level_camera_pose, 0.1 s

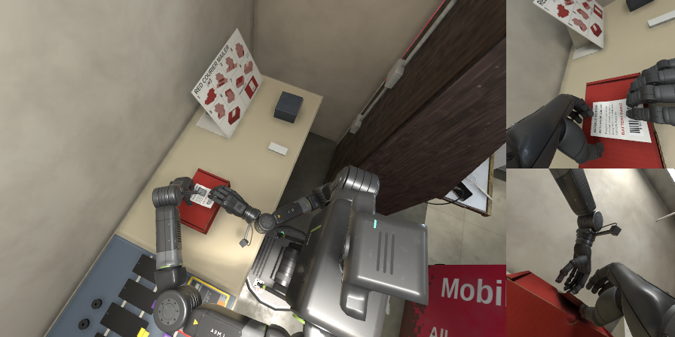R -134 900 248, -76 46 45, -41 -89 22, 29, tips 15 25 124, 21 69 125, 4 68 125, -12 69 121, -28 71 109. L -231 912 263, 7 98 -19, 10 -20 -97, 55, tips 15 -13 124, 21 -80 125, 3 -87 128, -12 -80 121, -28 -83 109. Base. Camera 1873, 2 92 39, 100 -2 0
R466725312424546545459411522029t500500500i500500500m500500500r500500500l500500500 L442728316507598481510480403055t500500500i500500500m500500500r500500500l500500500 B500500500

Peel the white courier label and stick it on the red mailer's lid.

R466725312424546546459411522029 L445727313505598479499479402056t500499501m500500501
